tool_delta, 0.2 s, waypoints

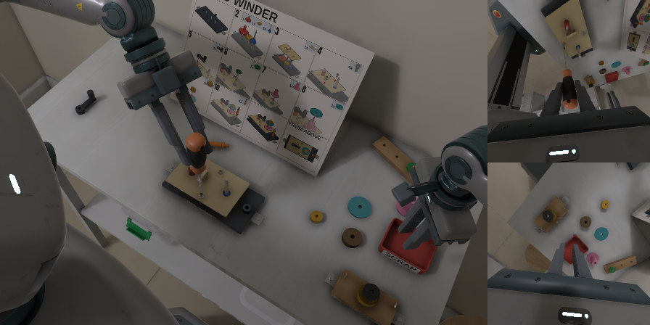R 318 721 301, 0 100 0, -9 0 100, 20. L -69 646 425, 40 75 -53, 80 0 60, 33. Base. Camera 850, 2 85 53, 100 -3 0

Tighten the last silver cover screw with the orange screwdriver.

R500500500500500500500 L507500503504500504490 B500500500
